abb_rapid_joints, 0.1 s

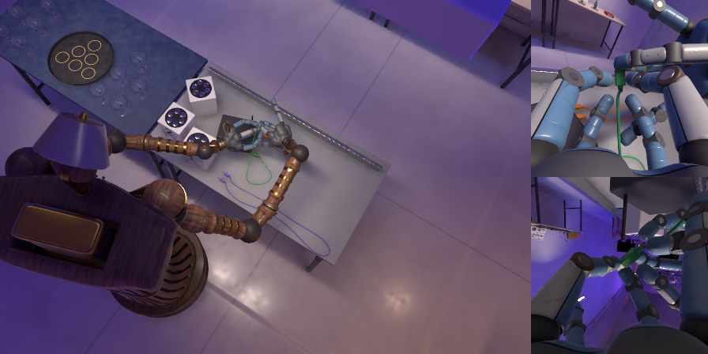R joints 83 39 -59 91 95 -78 -112, 695 -478 1037, 59 71 -39, -42 68 60, 2, tips 0 -12 178, 123 0 175, 1 10 178, -122 0 175. L joints -5 47 -84 81 -37 -34 -114, 663 -451 1007, 64 -76 -10, -19 -28 94, 34, tips 0 27 179, 27 0 179, 0 -27 179, -27 0 179. Torso joints 401. Base. Camera -277 -612 2877, 35 3 -93, 22 -97 5
T_ROB_R: MoveAbsJ [83.3,38.8,-59.3,91.2,95.5,-78.3,-112.1], vmax, fine, tool0;
T_ROB_R: g_MoveTo 2.3;
T_ROB_R: Set_thumb [0.0,-11.8,177.6];
T_ROB_R: Set_index [122.7,-0.5,174.9];
T_ROB_R: Set_middle [0.8,10.1,177.5];
T_ROB_R: Set_ring [-122.5,0.0,175.1];
T_ROB_L: MoveAbsJ [-4.8,46.8,-83.6,81.1,-36.5,-34.4,-114.1], vmax, fine, tool0;
T_ROB_L: g_MoveTo 34.1;
T_ROB_L: Set_thumb [0.0,27.0,178.6];
T_ROB_L: Set_index [26.8,-0.1,178.8];
T_ROB_L: Set_middle [-0.1,-26.7,178.7];
T_ROB_L: Set_ring [-26.6,0.2,178.6];
Set_torso [400.9];
Set_base [0.0,0.0,0.0];

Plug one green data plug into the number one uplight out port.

T_ROB_R: MoveAbsJ [83.3,38.8,-59.3,91.1,95.5,-78.3,-112.3], vmax, fine, tool0;
T_ROB_R: g_MoveTo 0.0;
T_ROB_R: Set_thumb [0.0,-0.6,170.2];
T_ROB_R: Set_index [129.5,0.0,170.5];
T_ROB_R: Set_middle [-0.1,-7.8,166.4];
T_ROB_R: Set_ring [-128.9,0.0,170.5];
T_ROB_L: MoveAbsJ [-5.4,49.2,-84.7,79.9,-31.6,-33.4,-115.2], vmax, fine, tool0;
T_ROB_L: Set_index [27.1,-0.2,178.6];
T_ROB_L: Set_middle [-0.1,-27.0,178.5];
T_ROB_L: Set_ring [-26.4,0.0,178.8];
